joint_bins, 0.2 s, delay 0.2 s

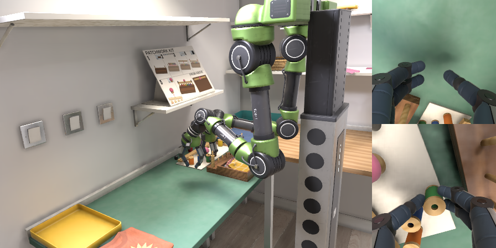R joints -25 -3 107 -25 -73 -140, 474 -87 42, 0 0 -100, -97 25 0, 20, tips 0 -21 145, 12 13 146, -12 19 146. L joints -16 -16 131 -23 -81 -147, 399 174 113, 1 0 -100, 94 35 1, 27, tips 0 23 146, 12 -21 147, -12 -22 147. Torso joints 635. Base. Camera -361 1193 670, 58 -76 -28, -80 -59 -6

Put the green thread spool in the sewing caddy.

128 129 129 128 126 128 9 128 128 128 128 128 128 128 128 128 128 128 128 128 128 128 54 128 128 128 128 128 128 128 128 128 128 128 128 128
